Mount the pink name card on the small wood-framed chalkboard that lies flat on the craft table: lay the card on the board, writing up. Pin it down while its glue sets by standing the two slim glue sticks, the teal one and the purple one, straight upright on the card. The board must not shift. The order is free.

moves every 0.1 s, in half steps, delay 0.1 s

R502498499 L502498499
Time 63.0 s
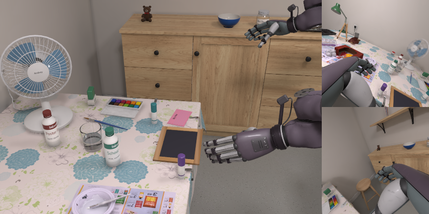C531 R597620587418557489485498599114t515476637i521609641m504609641r487610636l472611618e693542510 L543643441461557573589502546114t515524637i521391641m504391640r487390636l472389618e625568344

Rm500498500
Ri498500500m500476498r500488501l500497502
Ri496500500m501444479r501451491l498472508
Ri495500500m502436453r502430464l501433494
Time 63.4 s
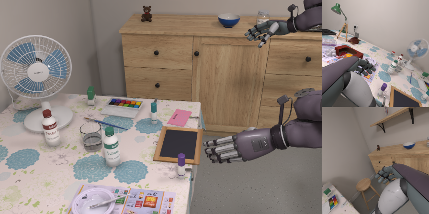C531 R597620587418557489485498599110t515476637i520609641m504591639r488600637l472608620e693542510 L543643441461557573589501546114t515524637i521391641m504391640r487390636l472389618e625568344

Ri496500500m502459448r503444439l505427459
Rm502485466r502475454l506460441
Rl504491459
Rm500499496r501500492l502502483
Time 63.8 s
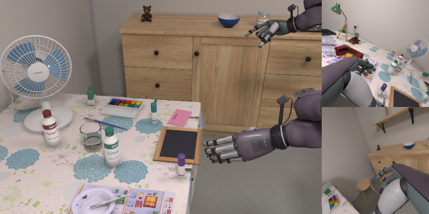C531 R597620587418557489485498599082t515475637i515609641m507536583r491531577l476530573e693542510 L543643441461557573589501546114t515524637i521391641m504391640r487390636l472389618e625568344

Rm500500498r500501494l501501494
Lm500502500
Li498500500m500520499r500512501l500503502
Rr500500499 Li496500500m500552482r501549491l498528508
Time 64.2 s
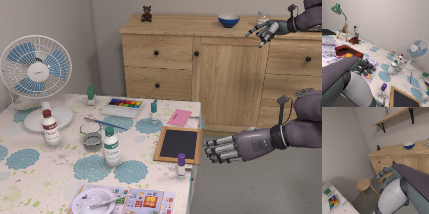C531 R597620587418557489485498599082t515475637i515609641m507535580r491532571l478532563e693542510 L543643441461557573589501546114t515524637i521391641m504393640r487391636l472389618e625568344

Li495500500m502564459r502570464l501567494
Li496500500m503545446r503556439l505573459
Lr502525454l506540441
Lm501504484r502504475l504509459
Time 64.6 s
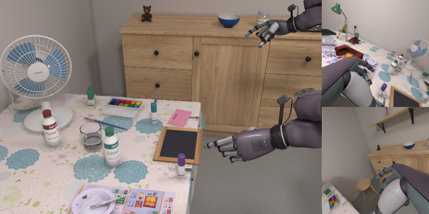C531 R597620587418557489485498599082t515475637i515609641m507535580r491532570l478532563e693542510 L543643441461557573589501546083t515525637i515391641m506463589r490467585l475469593e625568344

Lm500501495r501499491l502498483
Rt500501500i500499500 Lr500499495l501499494
R492504495500498500500t500511502i500488500
R480510487499496498500t500514502i500488500
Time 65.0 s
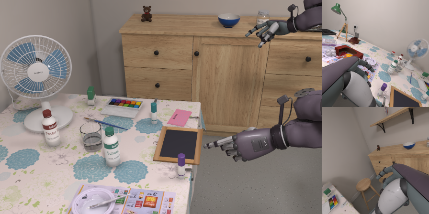C531 R597620587418557489485498599081t515476637i515608641m507535580r491532570l478532563e693542510 L543643441461557573589501546082t515525637i515391641m507465580r491468570l478469563e625568344

R464516473497488492500t500515502i500489500
R453518464494480487500t500504502i500497500
R440522455494472483500t500510504i500486501m500500497r500501497l500500497
R429528453492466481500t500501498i500496500m500499500r501500500l500500499
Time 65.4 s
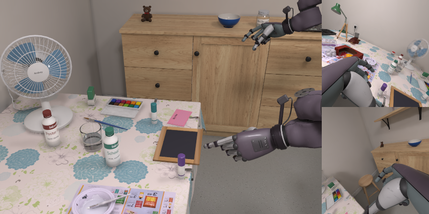C531 R591623583422560481477501597059t515491642i515595641m507535580r491532570l478532563e691542512 L543643441461557573589501547082t515525637i515391641m507465580r491468570l478468563e625568344

R415536450491462479500t500502500i501489500m500500499r500500499
R405542452492458481500t500517500i501478497m500500497r500501497l500501498
R396548453494458483500t500498499i500501500m500500501r500500501l500500501
R390554455495458484500t500493497i499514500
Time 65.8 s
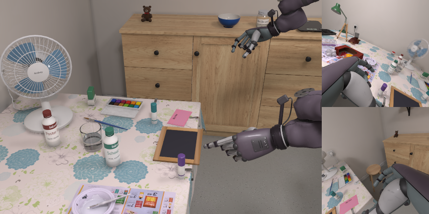C531 R577630574436567462457509590035t515504643i516573640m507535577r491533567l478532560e682542519 L543643441461557573589501547082t515525637i515391641m507465580r491468570l478468563e625568344

R383558456499458487500
R377560458501460490500
R377562461505460492500
R375564462508462495500
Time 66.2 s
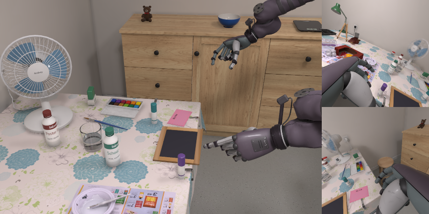C531 R558640566453571447437514576056t515492640i515591641m507535580r491532570l478532562e669548536 L543643441461557573589501547082t515525637i515391641m507465580r491468570l478468563e625568344

R378568462514462496500
R381572463517462496500
R386574464522462498500
R392578465527464497500
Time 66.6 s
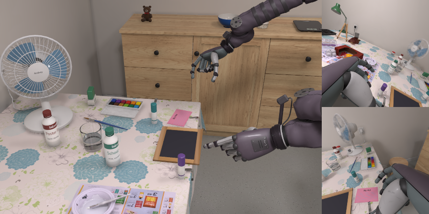C531 R538652560468576443421512561056t515492640i515592640m507535580r491532570l478532562e652559548 L543643441461557572588501547082t515525637i515391641m507465580r491468570l478468563e625568344

R404582467531466499500
R417586468535468499500
R432594473533472500500
R446602475529478500500
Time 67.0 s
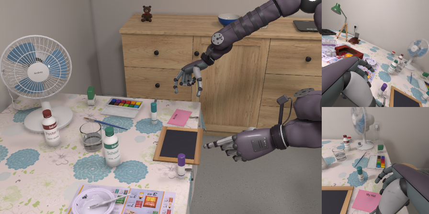C531 R522666555480585451411505545056t515492640i515592640m507535580r491532570l478532562e634570550 L543643441461557572588501547082t515525637i515391641m507465580r491468570l478468563e625568344

R466598484522486500500
R483582492
R496552498
R502526499
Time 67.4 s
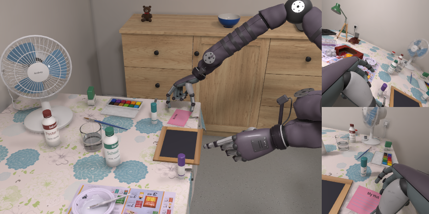C531 R516682552484590460407501537056t515492640i515592640m507535580r491532570l478532562e622579548 L543643441461557573589501547082t515525637i515391641m507465580r491468570l478468563e625568344

hold
hold
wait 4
R503496501
hold
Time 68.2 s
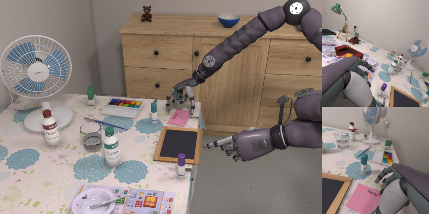C531 R516685552484590460407500538056t515492640i515592640m507535580r491532570l478532562e621581549 L543643441461557573589501546082t515525637i515391641m507465580r491468570l478468563e625568344

hold
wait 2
R501502497
R499506498
R499512498
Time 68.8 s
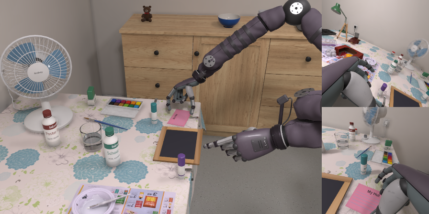C531 R516685552484590460407500538056t515492640i515592640m507535580r491532570l478532562e621580549 L543643441461557573589501546082t515525637i515391641m507465580r491468570l478468563e625568344

R499512498
R499512498
R499512498
R499512498
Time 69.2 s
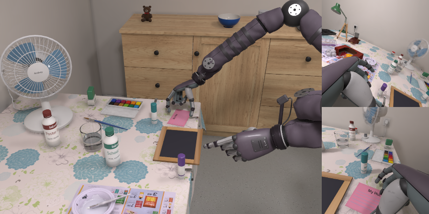C531 R515687552484590460407500538056t515492640i515592640m507535580r491532570l478532562e620582549 L543643441461557573589501546082t515525637i515391641m507465580r491468570l478468563e625568344

R499514498
R499512498
R500512500
R500512500
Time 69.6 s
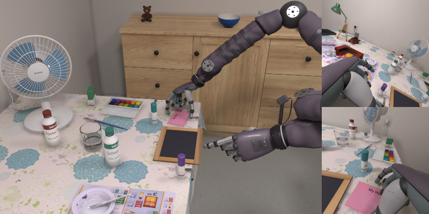C531 R515690552484590460407500538056t515492640i515592640m507535580r491532570l478532562e619583549 L543643441461557573589501546082t515525637i515391641m507465580r491468570l478468563e625568344

R502512499
R502510499
R502510499
R502510499
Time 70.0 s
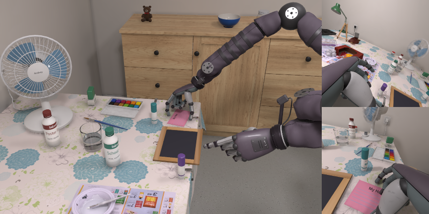C531 R515692552484590460407500538056t515492640i515591640m507535580r491532570l478532562e618585549 L543643441461557573589501546082t515525637i515391641m507465580r491468570l478468563e625568344

R502498499
hold
hold
hold
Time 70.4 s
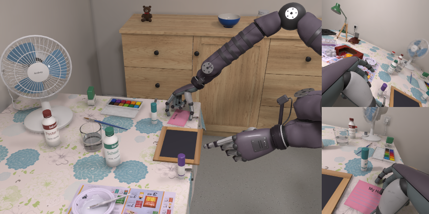C531 R515692552484590460407500538056t515492640i515591640m507535580r491532570l478532562e618585550 L543643441461557573589501546082t515525637i515391641m507465580r491468570l478468563e625568344

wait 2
Rt500501500i501499500
R500498500t500505500i501495500
R498498501t500505500i500495500
Rt500505500i500495500
Rt500505500i500495500
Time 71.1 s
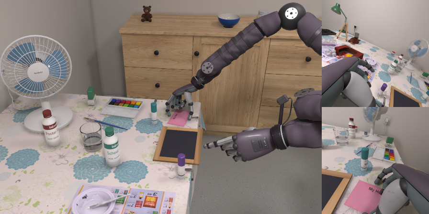C531 R515692552484590460407500538049t515497640i515587640m507535580r491532570l478532562e618585549 L543643441461557573589501546082t515525637i515391641m507465580r491468570l478468563e625568344

R500498500t500505500i500495500
R498498501t500504500i500495500
Rt499503500i499495500
R498498501t499503500i499495500
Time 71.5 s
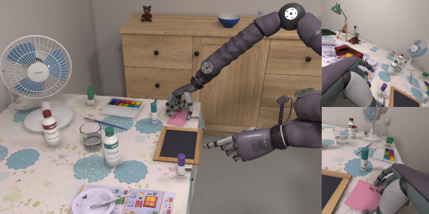C531 R514692552484590460407500538041t516502640i515581640m507535580r491532570l478532562e618585549 L543643441461557573589501546082t515525637i515391641m507465580r491468570l478468563e625568344

Ri500495500
Rt500502500i500495500
Rt500498500i500499500
Rt500502500i500496499m500500499
Rt501506500i501493499m500500497r500501497l500501497
Rt500510500i501490498m500500496r500500496
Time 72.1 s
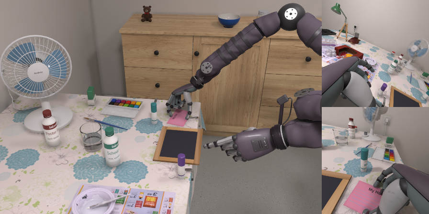C531 R514692552484590460407500538037t515503640i515576640m507535579r491532570l478532562e617586549 L543643441461557573589501546082t515525637i515391641m507465580r491468570l478468563e625568344

Rt500510500m500500496r500500496l500500497
Rm500500496r500500496l500501497
Rm500500496r500501496l500501497
Rm500500496r500501497l500501497
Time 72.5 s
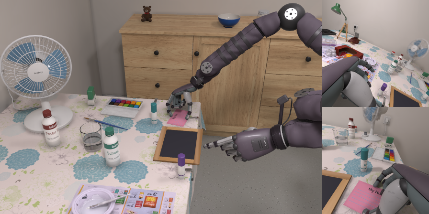C531 R514692552484590460407500538037t515503640i515576640m507535574r491533564l478533558e617586549 L543643441461557573589501546082t515525637i515391641m507465580r491468570l478468563e625568344

Rm500500496r500501497l500501497
Rm500500496r500501497l500501497 L500498500t500495502i500506500
R498498501 L488500503496502498500t500489502i500512500
R495496503m500501498r499501498l499501498 L473504506491506497500t500489502i500512500
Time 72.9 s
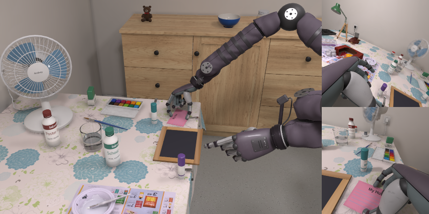C531 R514691552484590460407500538037t515503640i515576640m507535568r491534560l478534554e617586549 L543643441461557573589501546077t515522638i515395641m507465580r491468570l478468563e625568344

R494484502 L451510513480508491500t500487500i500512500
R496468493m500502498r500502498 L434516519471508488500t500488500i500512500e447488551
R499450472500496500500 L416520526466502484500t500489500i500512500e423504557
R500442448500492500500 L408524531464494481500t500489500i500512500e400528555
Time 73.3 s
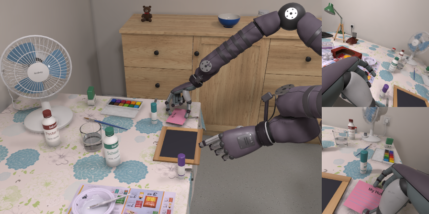C531 R513689552484590460407500538038t515503640i515576640m507537566r491536558l477535552e617585549 L534645443467567567590502543051t515504640i515412641m507465580r491468570l478468563e621565350

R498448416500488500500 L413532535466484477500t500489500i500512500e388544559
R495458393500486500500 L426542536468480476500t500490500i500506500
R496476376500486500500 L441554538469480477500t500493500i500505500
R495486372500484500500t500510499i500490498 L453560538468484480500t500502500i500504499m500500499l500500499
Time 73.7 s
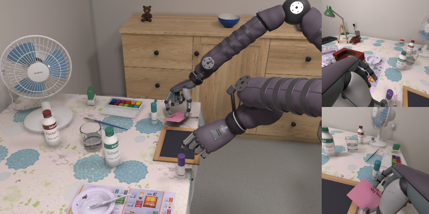C531 R512681538486590459405500532028t515510640i516568639m507537565r491537557l477535552e618578543 L520652448472582550587499550031t515491640i515424641m507465580r491468570l478468563e604571359

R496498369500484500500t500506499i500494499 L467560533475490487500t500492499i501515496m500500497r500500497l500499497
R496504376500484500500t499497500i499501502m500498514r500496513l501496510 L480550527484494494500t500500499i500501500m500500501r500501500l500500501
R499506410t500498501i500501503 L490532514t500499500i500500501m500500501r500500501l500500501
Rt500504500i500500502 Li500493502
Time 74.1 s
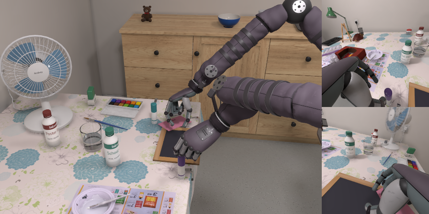C531 R511681517490590458403500523021t515514639i515564640m507535574r491533565l478532558e615574534 L514662453476590537584500555024t515487639i515432639m507465579r491468569l478468562e590579370

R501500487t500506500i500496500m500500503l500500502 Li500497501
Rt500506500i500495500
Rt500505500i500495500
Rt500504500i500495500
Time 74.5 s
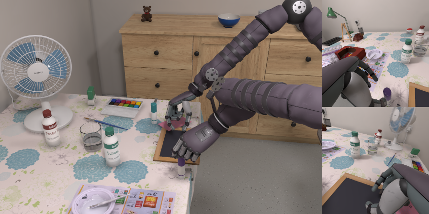C531 R511681514491590458402500522013t515520640i515560641m507535580r491533570l478531562e613574531 L514663453476590536583500555027t515488640i515428641m507465580r491468570l478468562e589580372

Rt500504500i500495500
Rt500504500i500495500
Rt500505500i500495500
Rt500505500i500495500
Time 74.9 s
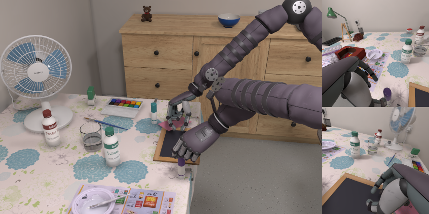C531 R511681514491590458402500522004t515525640i515554641m507535580r491533570l478531562e613574531 L514663453476590536583500555027t515488640i515428641m507465580r491468570l478468562e589580372

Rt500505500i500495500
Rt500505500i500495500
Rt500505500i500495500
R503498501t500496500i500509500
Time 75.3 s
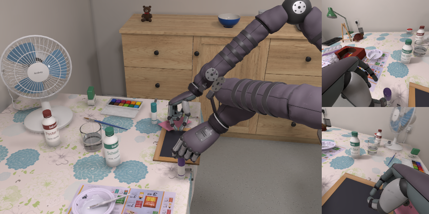C531 R511681514491590458402500522000t515531640i516548641m507535580r491533570l478531562e613574531 L514663453476590536583500555027t515488640i515428641m507465580r491468570l478468562e589580372

R503496512500504500500t500482500i500522500
R505494526500508500500t500471500i500527500
R506494542497520499500t500470500i500531500
R508496549497530499500t500479499i500524499
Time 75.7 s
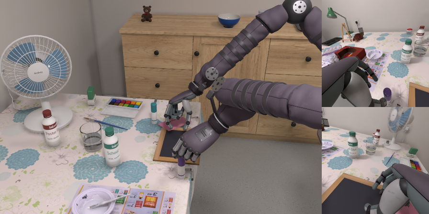C531 R511681516489590458403500524030t516509640i515573641m507535580r491533570l478531562e614574531 L514663453476590536583500555027t515488640i515428641m507465580r491468570l478468562e589580372

R509498554496540500500t500488499
R509496558496544500500
R509498561496548500500
R510498560496548498500
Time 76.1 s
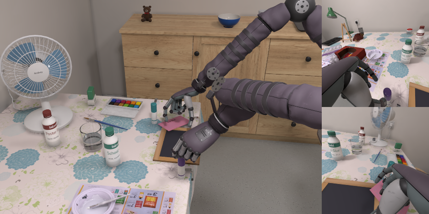C531 R512681525480589459411501545056t516492639i515592640m507535580r491533570l478531562e614571526 L514663453476590536583500555027t515488640i515428641m507465580r491468570l478468562e589580372

R509502558496548498500
R509502558497546499500
R508506557497546499500
R507508555497542499500
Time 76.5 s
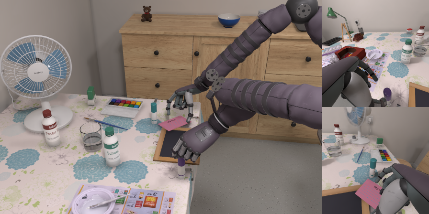C531 R513681536470588463427504568057t516492639i515592640m507535580r491533570l478531562e611569516 L514663453476590536583500555027t515488640i515428641m507465580r491468570l478468562e589580372

R505518544497532499500
R506524534
R504520521500508500500
hold
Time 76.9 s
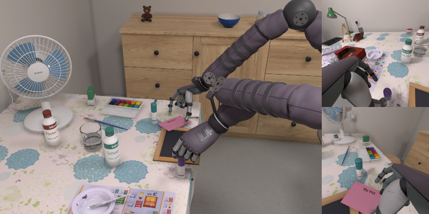C531 R514685543465587467439505579057t516492639i515592640m507535580r491533570l478531562e607572509 L514663453476590536583500555027t515488640i515428641m507465580r491468570l478468562e589580372

hold
hold
hold
R503502501
R503506501
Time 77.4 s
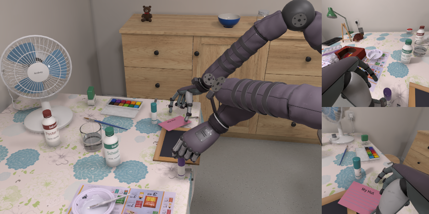C531 R514685544464588467440505580057t516492639i515592640m507535580r491533570l478531562e607573509 L514663453476590536583500555027t515488640i515428641m507465580r491468570l478468562e589580372

R503510501
R503512501
R503514501
R504514500
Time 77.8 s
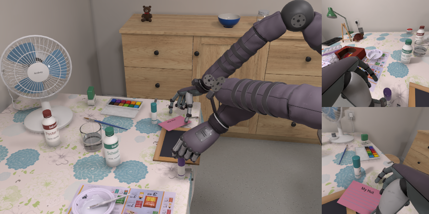C531 R514687544464588468440505580057t516492639i515592640m507535580r491533570l478531562e606573510 L514663453476590536583500555027t515488640i515428641m507465580r491468570l478468562e589580372

R502514499
R502512499
R502512499
R503510501
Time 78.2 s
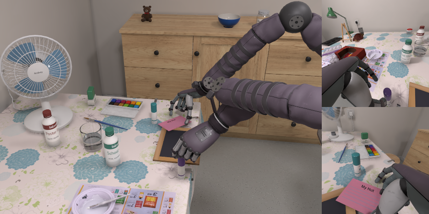C531 R514690544464588467440505580057t516492639i515592640m507535580r491533570l478531562e605575510 L514663453476590536583500555027t515488640i515428641m507465580r491468570l478468562e589580372

R503510501
R503510501
R502510499
R502510499
